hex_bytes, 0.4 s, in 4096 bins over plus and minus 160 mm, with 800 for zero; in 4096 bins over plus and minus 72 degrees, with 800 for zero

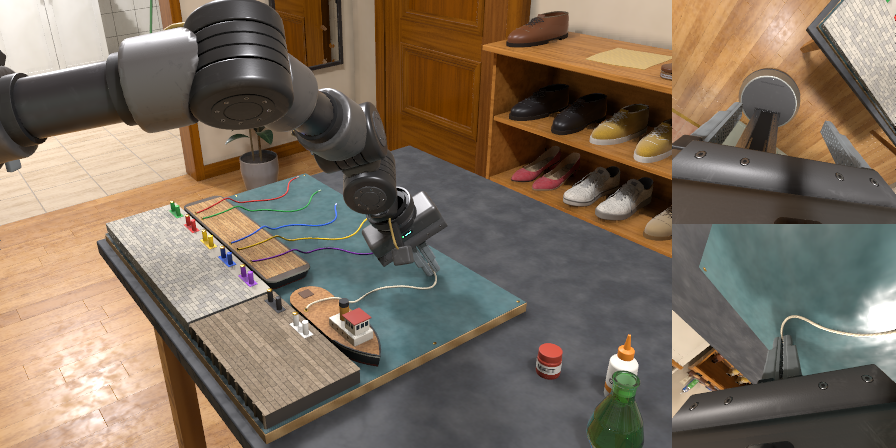R 121 544 885, 44 85 29, -85 50 -16, 2. L -556 361 950, 0 100 0, 91 0 -42, 110. Base. Camera 1381, -2 47 88, 100 4 0

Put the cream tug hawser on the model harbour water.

7E17C37907FD8018018BB800800800800800800000800800800
